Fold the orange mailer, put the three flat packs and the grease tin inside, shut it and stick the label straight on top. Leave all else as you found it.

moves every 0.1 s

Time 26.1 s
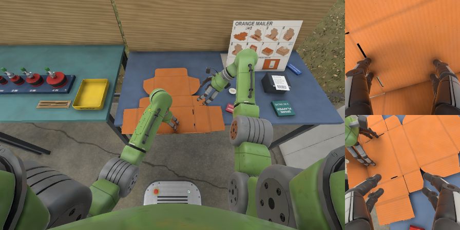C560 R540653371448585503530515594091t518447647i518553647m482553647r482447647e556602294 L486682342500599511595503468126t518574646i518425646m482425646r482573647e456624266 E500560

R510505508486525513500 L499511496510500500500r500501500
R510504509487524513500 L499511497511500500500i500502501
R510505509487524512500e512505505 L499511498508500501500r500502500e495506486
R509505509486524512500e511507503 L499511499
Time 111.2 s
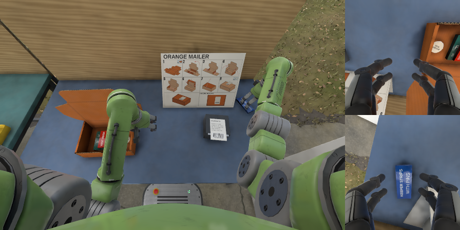C560 R610671368500600500409500458073t519456646i518545646m482544646r482456646e575608299 L467647320507597521400508497045t519531646i518470647m482469647r482530647e447619239 E500560

hold
R499505499t500505500i500495500m500495500r500505500
R500512499
R500514499t500505500i500495500m500495500r500505500
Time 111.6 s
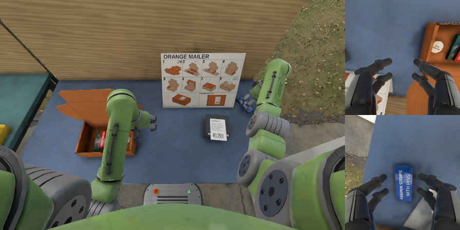C560 R610674368500600500409500458065t519460646i518541646m482540646r482460646e575609300 L467647320508597521400508497045t519531646i518470647m482469647r482530647e447619239 E500560

R500513499t500505500i500495500m500495500r500505500
R499513499t500505500i500495500m500495500r500505500
R500512499t500505500i500495500m500495500r500505500
R499507499t500504500i500495500m500495500r500505500
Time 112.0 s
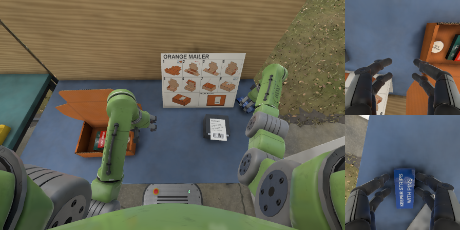C560 R610680368500600500409500458054t519466646i518535646m482535646r482465646e575611300 L467647320508597521400508497045t519531646i518470647m482469647r482530647e447619239 E500560

Rt500504500i500495500m500495500r500505500
Rt500504500i500495500m500495500r500505500
Rt500504500i500495500m500495500r500505500
Rt500504500i500495500m500495500r500505500
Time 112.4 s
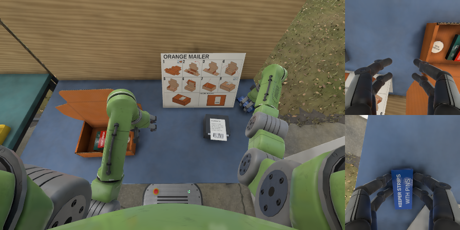C560 R610680368500600500409500458044t519470646i518530646m482530646r482470646e575611300 L467647320508597521400508497045t519531646i518470647m482469647r482530647e447619239 E500560

Rt500504500i500495500m500495500r500504500
Rt499500500i500499500m500499500r500501500
Rt500510497i500485496m500485496r500514496
Rt500520494i500472490m500471490r500528490
Rt500527490i500463484m500462484r500537484
Rm500464484
hold
R500497499
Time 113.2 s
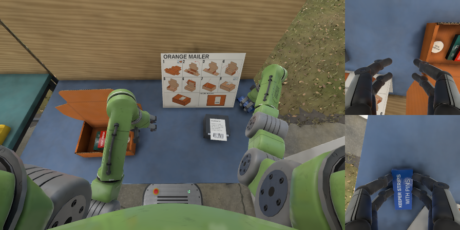C560 R610680368500600500409500458038t518473646i518527646m482527646r482473646e575611300 L467647320507597521400508497045t519531646i518470647m482469647r482530647e447619239 E500560

R499492499
R498481495
R495471490
R491469478
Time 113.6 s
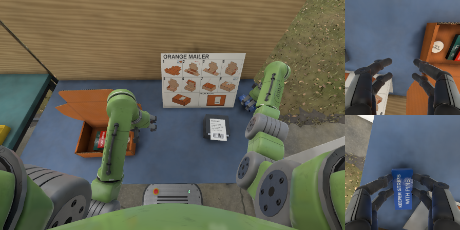C560 R609673366500600500409500458038t518473646i518527646m482527646r482473646e574611297 L467647320507598521400508497045t519531646i518470647m482469647r482530647e446619239 E500560

R487475469
R491485477
R496494491
hold
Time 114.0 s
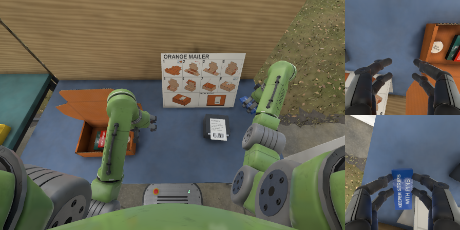C560 R606666358500600501409501458038t518473646i518527646m482527646r482473646e570613290 L467647321508597521400508497045t519531646i518470647m482469647r482530647e447619240 E500560

hold
hold
hold
hold
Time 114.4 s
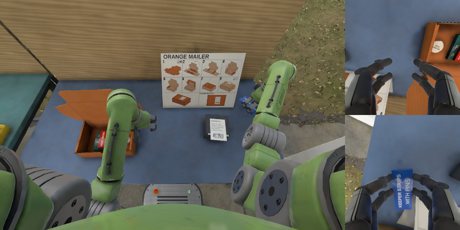C560 R606667358500600500409500458038t518473646i518527646m482527646r482473646e570612290 L467647320507598521400508497045t519531646i518470647m482469647r482530647e446619239 E500560

R499498498
R500499498
hold
hold
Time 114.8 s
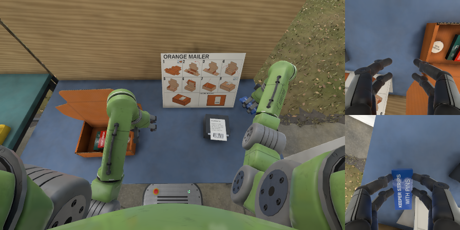C560 R606667358500600500409500458038t518473646i518527646m482527646r482473646e570612290 L467647321508598521400508497045t519531646i518470647m482469647r482530647e447619239 E500560

hold
R499497499 L499498499
R499491499e500493501 L499492499e500492500
R499483499e500485501 L499483499e500484501
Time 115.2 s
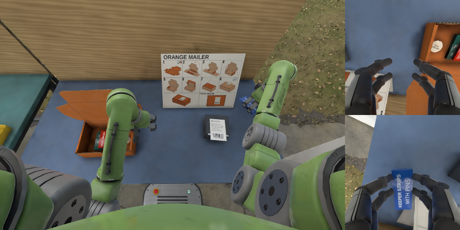C560 R606666358500600500409500458038t518473646i518527646m482527646r482473646e570613290 L467647321508597521400508497045t519531646i518470647m482469647r482530647e447619239 E500560

R499475499e500479501 L499476499e500479501
R499474499e500478501 L499475499e500477501
R500475499e500477501 L499475499e500477501
R500477499e500477501 L499477499e500478501
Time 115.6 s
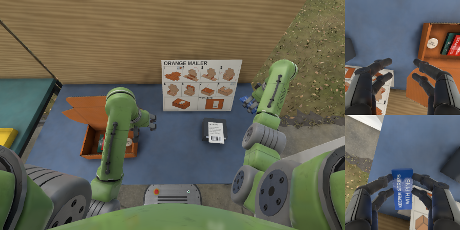C560 R606665358500600500409500458038t518473646i518527646m482527646r482473646e570613290 L467646321508597521400508497045t519531646i518470647m482469647r482530647e447619240 E500560

R499477499e500478500 L500478499e500478500
R499477499e500478500 L500478499e500478500
R499480499e500479500 L499481499e500480500
R499487499e500484500 L499488499e500485499
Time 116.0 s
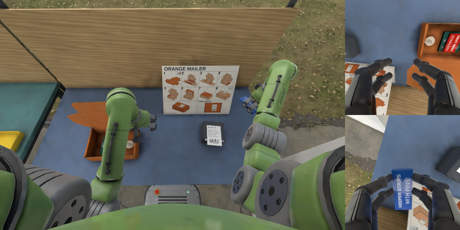C560 R606666358500600500409500458038t518473646i518527646m482527646r482473646e570613290 L467646321508597521400508497045t519531646i518470647m482469647r482530647e447619240 E500560

L499495499
hold
hold
hold
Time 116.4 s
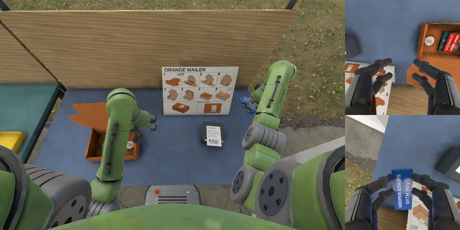C560 R606666358500600500409500458038t518473646i518527646m482527646r482473646e570612290 L467647321507598521400508497045t519531646i518470647m482469647r482530647e447618239 E500560

R500498499
B499502500
B497508501
B494519501
B491530502
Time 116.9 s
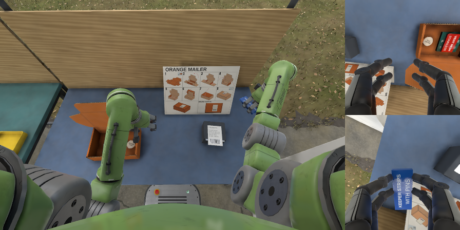C560 R605667357499600500409499458038t518473646i518527646m482527646r482473646e568612289 L466647320507598521400508497045t519531646i518470647m482469647r482530647e444618238 E500560

B488540503
B485548504
B482556504
B480560504
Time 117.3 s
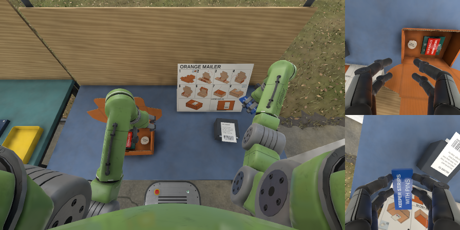C560 R606666357500600500409500458038t518473646i518527646m482527646r482473646e570612289 L466647320508598521400508497045t519531646i518470647m482469647r482530647e446618239 E500560

B480563504
B480564504
B480563504
B481559504
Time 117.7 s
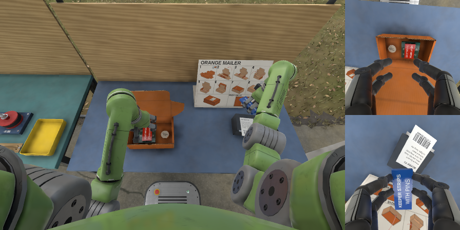C560 R606666358500600500409500458038t518473646i518527646m482527646r482473646e571612290 L467647321508598521400508497045t519531646i518470647m482469647r482530647e447618239 E500560

B483554504
B485547504
B488538503
B491528502
